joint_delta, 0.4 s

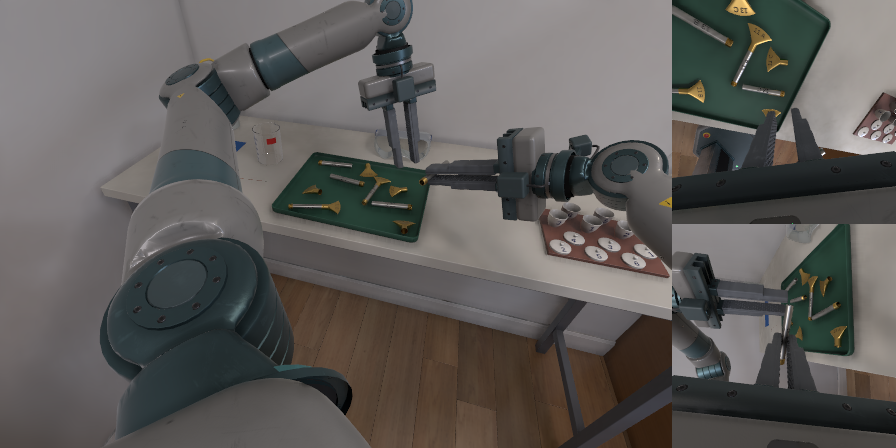R joints 80 -14 -75 69 -65 46 47, 483 442 152, -32 87 -38, 13 -36 -93, 10. L joints 97 84 -77 100 106 -98 95, 496 541 131, 13 -24 -96, 95 -23 19, 24. Torso joints 585. Camera 94 79 469, 35 67 -65, 89 -46 0

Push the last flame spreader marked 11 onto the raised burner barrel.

R500500500500500500500490 L482505494495467513687500
